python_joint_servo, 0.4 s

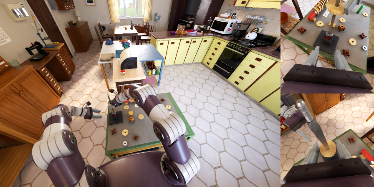R joints -22 41 27 68 -102 -31 -110, 571 135 239, 29 65 -70, 91 -41 0, 56. L joints 26 49 39 50 -129 -65 -133, 543 249 161, 19 -69 -69, -96 -26 0, 52. Torso joints 759. Base. Camera 24 -14 878, 69 -14 -71, -19 -98 0
right.servo_j([-0.379, 0.720, 0.468, 1.191, -1.782, -0.534, -1.918])
right.gripper.move(0.056)
left.servo_j([0.454, 0.864, 0.677, 0.866, -2.245, -1.129, -2.328])
left.gripper.move(0.052)
torso.move(0.759)
base.move(0.000, 0.000, 0.000)

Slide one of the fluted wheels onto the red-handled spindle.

right.servo_j([-0.379, 0.911, 0.529, 1.069, -1.553, -0.519, -2.181])
right.gripper.move(0.050)
left.servo_j([0.454, 0.861, 0.677, 0.868, -2.245, -1.130, -2.327])
